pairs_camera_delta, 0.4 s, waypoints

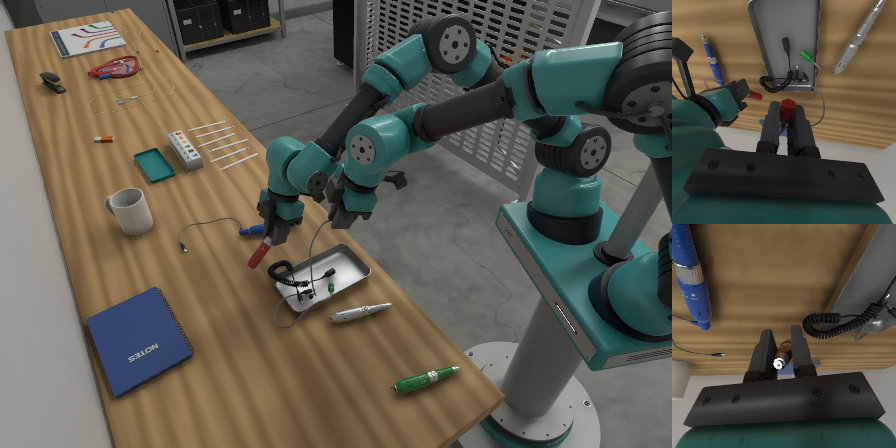R -139 27 1029, -23 86 46, 73 46 -51, 19. L 8 -10 877, -32 66 69, 25 75 -61, 13. Camera 783, -1 -74 -67

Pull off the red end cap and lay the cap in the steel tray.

R: position x=+3 y=+19 z=+22 rotation rx=+1.1 ry=+1.8 rz=-1.0 grip=-19 | L: position x=+13 y=+60 z=+80 rotation rx=-0.7 ry=+0.2 rz=+1.2 grip=-13
